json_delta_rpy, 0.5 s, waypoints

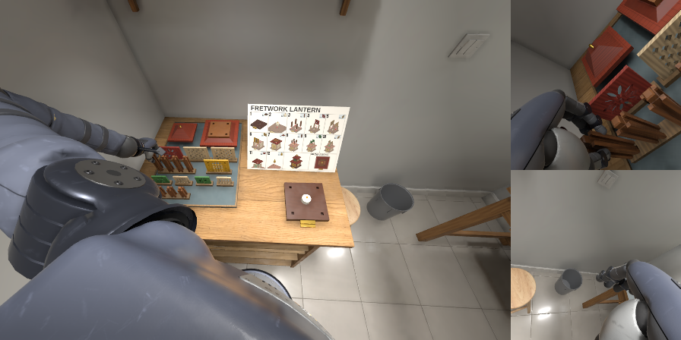R 530 -289 531, 0 0 -100, 100 0 0, 96, tips 15 -12 123, 21 106 124, 4 106 125, -13 107 122, -28 104 102. L 266 688 116, -12 17 -98, -83 -56 0, 14, tips 16 -33 124, 23 -62 125, 6 -61 125, -10 -40 60, -21 -40 55. Base. Head 35 56. Camera 109 42 766, 46 32 -83, 58 -82 0

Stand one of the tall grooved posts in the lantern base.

{"right": {"position": {"x": -0.1, "y": 0.0, "z": -0.3}, "thumb": {"thumb_x": 0.0, "thumb_y": 0.1, "thumb_z": 0.0}}, "left": {"position": {"x": 5.8, "y": -8.2, "z": 100.0}, "grip": 0.00, "thumb": {"thumb_x": 0.9, "thumb_y": -13.7, "thumb_z": -3.9}, "index": {"index_x": -0.5, "index_y": 7.4, "index_z": -1.8}, "middle": {"middle_x": -0.2, "middle_y": 7.1, "middle_z": -2.8}, "ring": {"ring_x": 0.0, "ring_y": -1.0, "ring_z": -3.7}, "little": {"little_x": -0.1, "little_y": -0.2, "little_z": -2.6}}, "base": {"forward": -0.2, "left": 0.0, "turn_left": 0.0}, "head": {"pan": -0.2, "tilt": 0.0}}
